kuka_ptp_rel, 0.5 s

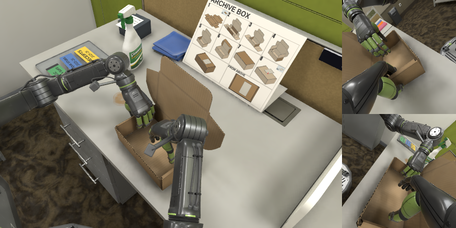R joints 77 19 -62 76 94 -81 -37, 516 -2 74, 0 -2 -100, 0 100 -2, 79, tips 15 -1 124, 21 94 125, 4 94 125, -13 95 122, -28 95 107. L joints 60 36 -43 83 89 -89 -48, 518 165 27, 0 1 -100, -10 100 1, 4, tips 16 -40 122, 21 -58 124, 4 -59 123, -12 -59 122, -28 -60 109. Torso joints 229. Base. Camera 273 -398 781, 37 54 -76, 83 -56 1

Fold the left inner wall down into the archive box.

R: PTP_REL {A1 2.07, A2 3.00, A3 0.35, A4 14.77, A5 -9.33, A6 4.50, A7 9.25}
R: GRIP(84.4)
R: SET_thumb({thumb_x -0.1, thumb_y -2.2, thumb_z 0.0})
R: SET_index({index_x -0.2, index_y 2.0, index_z 0.1})
R: SET_middle({middle_x 0.0, middle_y 2.0, middle_z 0.0})
R: SET_ring({ring_x 0.0, ring_y 1.8, ring_z 0.0})
R: SET_little({little_x -0.1, little_y 1.8, little_z -0.9})
L: PTP_REL {A1 -0.19, A2 0.01, A3 -0.04, A4 0.01, A5 -0.08, A6 0.17, A7 -0.12}
L: GRIP(0.1)
SET_torso({t1 1.9})
